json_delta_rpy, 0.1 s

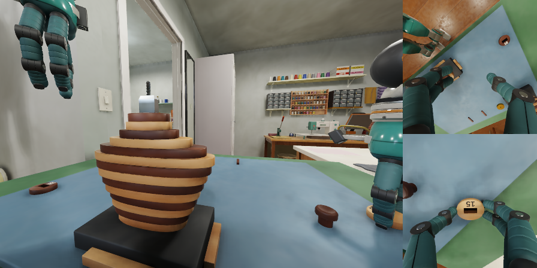R 405 -308 888, 1 1 -100, 48 -88 0, 46, tips 0 -32 146, 12 32 147, -12 31 147. L 422 234 1095, 0 0 -100, 82 57 -1, 62, tips 0 40 145, 12 -39 146, -12 -39 147. Base. Head 0 5. Camera 195 0 1034, 100 0 -9, 0 -100 0

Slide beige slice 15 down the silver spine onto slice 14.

{"right": {"position": {"x": 0.1, "y": 0.1, "z": -0.4}, "rotation": {"roll": -0.1, "pitch": -0.1, "yaw": 0.1}, "grip": 0.24, "index": {"index_x": 0.0, "index_y": 1.9, "index_z": -0.3}, "middle": {"middle_x": 0.0, "middle_y": 1.7, "middle_z": -0.2}}, "left": {"grip": 0.50}}
